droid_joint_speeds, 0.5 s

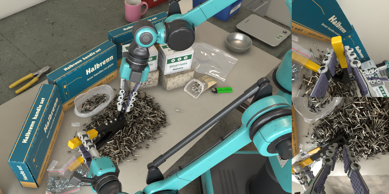R joints -7 37 127 14 75 90, 665 -37 99, 23 27 -93, -97 -6 -25, 15. L joints 14 68 139 82 74 -18, 783 111 105, 49 -86 -14, -23 -28 93, 21. Torso joints 28. Camera 631 619 870, -4 -67 -74, -100 1 4

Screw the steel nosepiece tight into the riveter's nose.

[0.00, -0.01, 0.00, 0.00, -0.01, -2.02, 0.87, 0.00, 0.00, 0.00, 0.00, 0.00, 0.00, 1.00, 0.000]
